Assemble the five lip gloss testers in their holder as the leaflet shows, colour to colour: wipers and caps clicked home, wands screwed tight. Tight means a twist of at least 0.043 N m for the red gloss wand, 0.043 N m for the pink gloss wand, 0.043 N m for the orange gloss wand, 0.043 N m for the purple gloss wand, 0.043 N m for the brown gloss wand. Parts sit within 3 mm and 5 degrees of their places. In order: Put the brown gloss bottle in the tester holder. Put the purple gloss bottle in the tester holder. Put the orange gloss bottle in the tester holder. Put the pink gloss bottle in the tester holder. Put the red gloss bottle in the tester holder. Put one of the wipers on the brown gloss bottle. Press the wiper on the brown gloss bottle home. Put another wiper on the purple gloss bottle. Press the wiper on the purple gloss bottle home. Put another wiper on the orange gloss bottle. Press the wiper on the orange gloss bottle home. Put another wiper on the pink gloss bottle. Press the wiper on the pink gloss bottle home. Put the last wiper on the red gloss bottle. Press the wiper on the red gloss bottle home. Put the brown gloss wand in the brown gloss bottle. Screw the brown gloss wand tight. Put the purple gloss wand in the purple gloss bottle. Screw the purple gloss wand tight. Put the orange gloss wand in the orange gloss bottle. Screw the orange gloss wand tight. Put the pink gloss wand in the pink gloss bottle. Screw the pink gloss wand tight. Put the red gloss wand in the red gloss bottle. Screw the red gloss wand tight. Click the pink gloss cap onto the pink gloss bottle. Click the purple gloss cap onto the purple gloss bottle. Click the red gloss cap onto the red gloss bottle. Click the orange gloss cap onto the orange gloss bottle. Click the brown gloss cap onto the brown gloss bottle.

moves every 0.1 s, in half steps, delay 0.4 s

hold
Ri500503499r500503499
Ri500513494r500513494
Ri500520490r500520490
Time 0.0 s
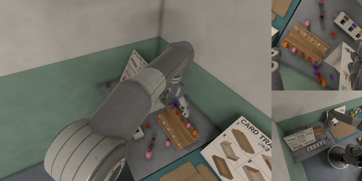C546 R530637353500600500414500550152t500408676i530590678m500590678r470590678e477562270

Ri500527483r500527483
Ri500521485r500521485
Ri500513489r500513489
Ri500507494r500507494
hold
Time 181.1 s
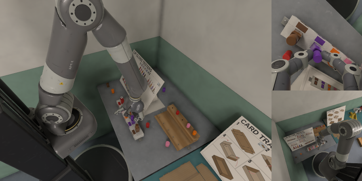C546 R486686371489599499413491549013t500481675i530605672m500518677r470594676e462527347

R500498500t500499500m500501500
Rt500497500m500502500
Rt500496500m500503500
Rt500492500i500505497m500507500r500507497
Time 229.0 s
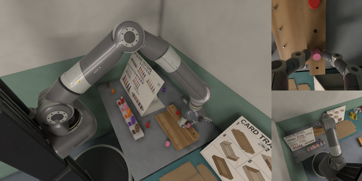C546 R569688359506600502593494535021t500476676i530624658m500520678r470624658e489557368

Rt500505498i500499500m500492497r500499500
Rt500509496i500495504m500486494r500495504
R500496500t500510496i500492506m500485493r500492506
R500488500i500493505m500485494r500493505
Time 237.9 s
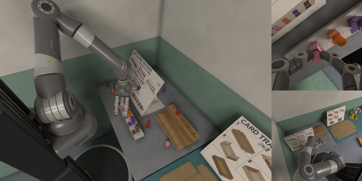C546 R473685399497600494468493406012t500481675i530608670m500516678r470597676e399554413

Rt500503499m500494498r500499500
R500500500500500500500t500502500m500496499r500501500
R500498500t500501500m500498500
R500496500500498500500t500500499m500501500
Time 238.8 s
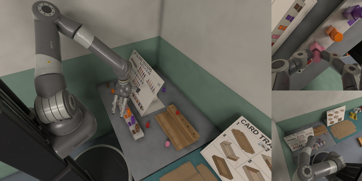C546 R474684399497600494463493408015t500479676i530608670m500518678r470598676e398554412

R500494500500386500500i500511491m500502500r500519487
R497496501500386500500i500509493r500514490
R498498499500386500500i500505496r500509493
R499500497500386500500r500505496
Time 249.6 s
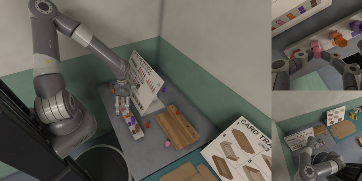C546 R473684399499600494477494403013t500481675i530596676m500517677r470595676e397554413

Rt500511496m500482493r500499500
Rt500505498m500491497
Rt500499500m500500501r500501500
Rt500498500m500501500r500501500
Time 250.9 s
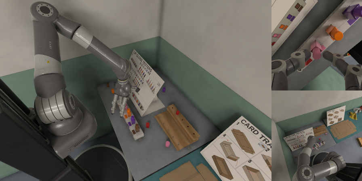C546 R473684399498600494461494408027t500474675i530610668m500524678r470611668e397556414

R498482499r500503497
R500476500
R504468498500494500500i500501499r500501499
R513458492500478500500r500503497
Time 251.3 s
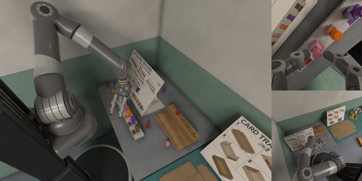C546 R473683399498600494461494408029t500473675i530623658m500525678r470624658e396555413

R527452482500462500500r500503497
R549452470500448500500r500505496
R567456461499438502500r500503497
R580466457499436502500r500504496
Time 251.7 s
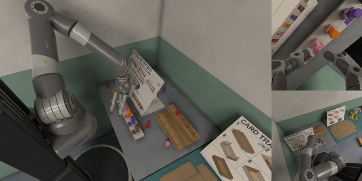C546 R474676398498600494468494405029t500473675i530624657m500525678r470621660e395549408

R583476455500436500500
R586484454499434497500r500501499
R591490455499434497500
R591494458500434500500
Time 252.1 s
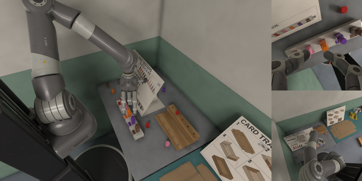C546 R488666390500600494512494401029t500473675i530625657m500525678r470624658e409538400

R590500460500434500500
R588504463498436499500
R587508467499436497500
R588514473501432498500
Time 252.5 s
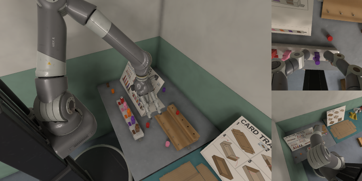C546 R508664381503600495559494420029t500473675i530625657m500525678r470625657e429533391

R589520476501430498500e582522476
R589524483501428498500
R585528495501428498500
R582534507501428498500
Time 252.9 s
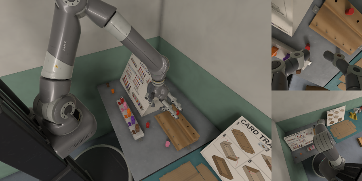C546 R528666374505600497591494459029t500473675i530625657m500525678r470625657e448534384

R573538520501432498500
R559538535501440498500
R541534542501452498500
R525524541501468498500
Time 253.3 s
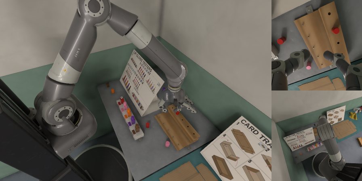C546 R547672373505600501599495514029t500473675i530625657m500525678r470625657e466541379

R512516532501482498500
R503508517501492498500
hold
hold
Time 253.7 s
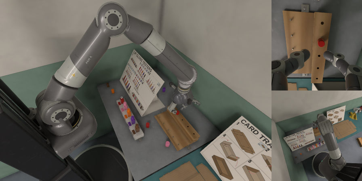C546 R557679380505600503587495549029t500473675i530625657m500525678r470625657e476549378

R499512502
R501528503t500499500
R502538501t500502500i500498501m500495499r500498502
R500540500i500500501m500497500r500500501
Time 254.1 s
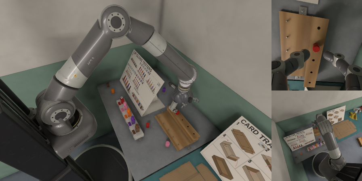C546 R558680382505600503585494552029t500473675i530625657m500525678r470625657e477549378

R500524500500498500500t500504500m500496500
R500508500500496500500t500504501m500496501
R500498500501500498500i500501500m500496500
Rt500504500m500495500r500501499
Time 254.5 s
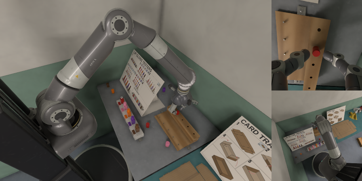C546 R558687383505600503585494552026t500474675i530623658m500523677r470624657e480553379

R500500500500502500500t500505500m500495500
R500500500t500502500m500499500
Rt500503499i500498502m500495498r500500499
Rt500507497i500494505m500489495r500497502
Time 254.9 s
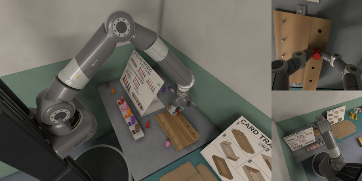C546 R558688383505600504585493553018t500478676i530625657m500519678r470623658e480554379

Rt500509496i500493506m500485494r500493505
R500492500i500493506r500493505
R500480500t500509497i500492506r500495503
R500468500i500492506r500498501
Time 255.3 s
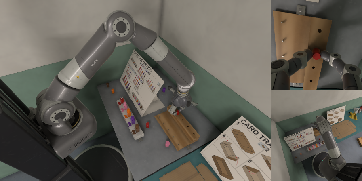C546 R558688383505600504585494552015t500479676i530623659m500517678r470619662e480554379

R500460500i500492506r500501499
R500452500i500492505r500503498
R500444500e474476502
R500438500
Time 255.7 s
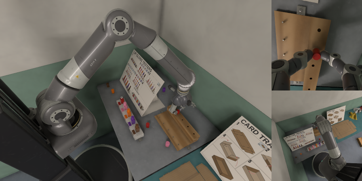C546 R558684383505600504585494552014t500480676i530613667m500517678r470605672e478552379

R499436502500498500500i500496502
R494422501500488500500i500495503r500503498
R486408503499476502500
R473402508499466502500
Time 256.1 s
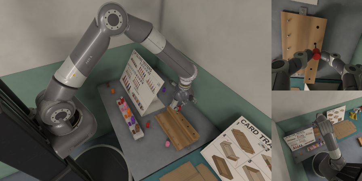C546 R558672383506600504585493552014t500480676i530605672m500517678r470605672e473546378

R461404515499458502500
R445412521499452502500
R433424525499446502500
R423438528499442502500
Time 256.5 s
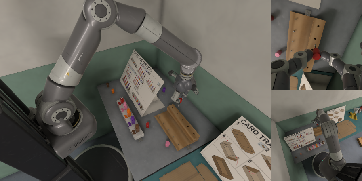C546 R555653384505600505575493566014t500480676i530600674m500517678r470605672e465536372

R416452528499438502500
R409470530499436502500
R407484534499434502500
R405500533499434502500
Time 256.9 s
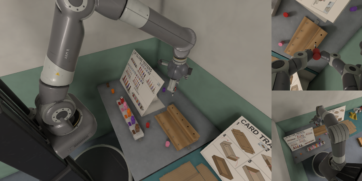C546 R541636389504600506544493590014t500480676i530600675m500517678r470605672e451525364

R405514533499436502500
R407526531499436502500
R409536530499438502500
R412546530499440502500
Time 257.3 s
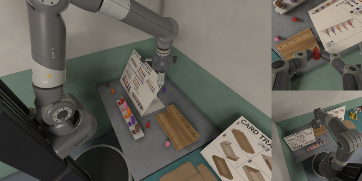C546 R518632396500600507489493599014t500480676i530600675m500517678r470605672e439519355

R416552528499442502500
R419558527501444503500
R419562527501446503500
R422566527500448500500
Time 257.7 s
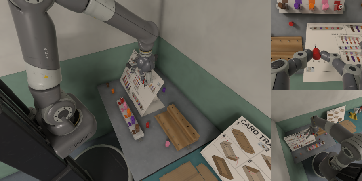C546 R500639401498600505450494586014t500480676i530600675m500517678r470605672e432517352

R423566528500450500500
R430560525502456501500
R439552522502462501500
R453538516502472501500
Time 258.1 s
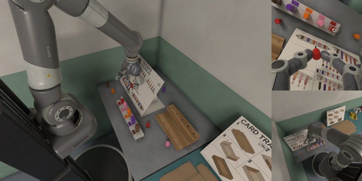C546 R482653407495600503419494558014t500480676i530600675m500517678r470605672e432518355

R465524513502482501500
R481510507500490500500
hold
R500500500502500501500
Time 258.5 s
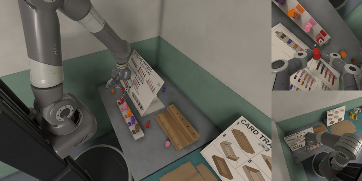C546 R469665412494600502406494532014t500480676i530600675m500517678r470605672e434519362

hold
hold
R500508500e498502511
R501520498
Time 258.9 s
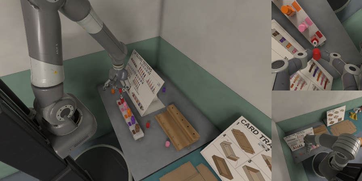C546 R466666413494600502404494528014t500480676i530600675m500517678r470605672e434520362

R500538500
R500552500
R501550498
R500540500
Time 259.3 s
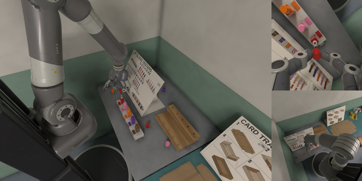C546 R466668413494600502404493528014t500480676i530600675m500517678r470605672e434520365

R500530500
R500524500
R500520500
R500516500
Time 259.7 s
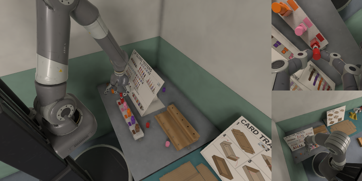C546 R466680413493600502404493528014t500480676i530600675m500517678r470605672e440524372

R500508500
R500504500
hold
hold
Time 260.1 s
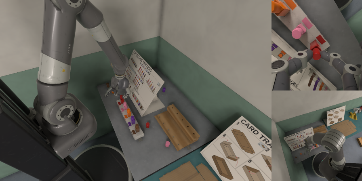C546 R466683413494600502404493528014t500480676i530600675m500517677r470605672e443527375

R500504500500530500500
R498504499500562500500
R498504499500586500500
R498504499500602500500
R498504499500608500500e466500518
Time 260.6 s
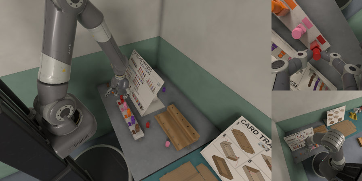C546 R466683413494600502405493531014t500480675i530600675m500517677r470605672e442527375

R497504501500610500500
R497504501500608500500
R498502499500608500500
R499502502500608500500e450508531
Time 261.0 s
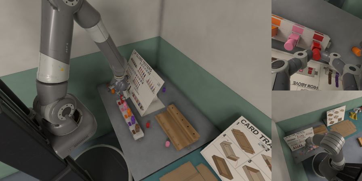C546 R466683413497600506446493584014t500480675i530600675m500517677r470605672e436526378

R499504502500608500500
R499504502500608500500
R499502502500608500500
R499502502500610500500e434526545
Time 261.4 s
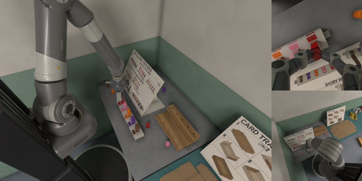C546 R466683413502600506525493597014t500480676i530600675m500517677r470605672e427527382

R499502502498610499500
R501502503498608499500
R502502501500608500500
R502502501500608500500
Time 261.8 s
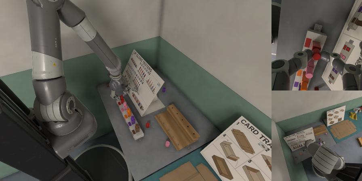C546 R466683413506600503588494547014t500480676i530600675m500517677r470605672e414531390

R499502502500608500500
R499502502501608498500e444556544
R500502500500608500500
R500502500500608500500
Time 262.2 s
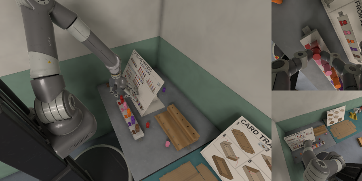C546 R467683413506600497594494467014t500480676i530600675m500517677r470605672e401539400

R502502501500606500500
R500502500500592500500
R500502500500574500500
R500500500500542500500
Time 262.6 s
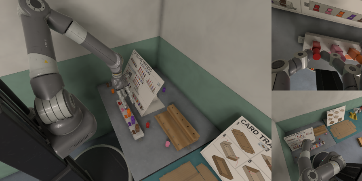C546 R466683413502600494539493408014t500480676i530600675m500517677r470605672e390551408

hold
R500502500500502500500
hold
Rt500507497m500489496r500502499
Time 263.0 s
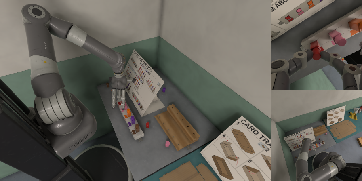C546 R467684413499600493478493403014t500480676i530600675m500517677r470605672e386559413

R500500500t500502499m500496499r500501500
R500498500502498501500t500499500m500501500
R497496501502488501500t500498500m500502500
R497496501500470500500t500497500m500503500
R497494501501434498500t500496500m500504500
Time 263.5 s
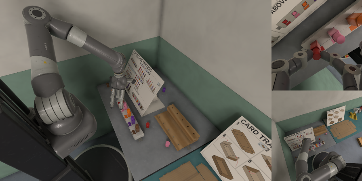C546 R467684413498600493476493403014t500480675i530600675m500517677r470606672e386559413

R499492502500402500500t500496500i500512493m500504500r500509494
R500492500500388500500i500514491m500504500r500515489e529444461
R501496498500384500500i500512492r500511492
R499498497500384500500i500512490r500506495
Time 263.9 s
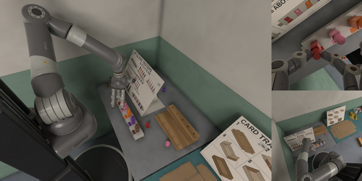C546 R466683413499600494493494400020t500477676i530600675m500520678r470605672e388554410

R498498499500386500500i500513490r500506494
R498498499500386500500i500512490r500507494
R498500499500386500500i500507494
R501500498500386500500i500505496r500503497
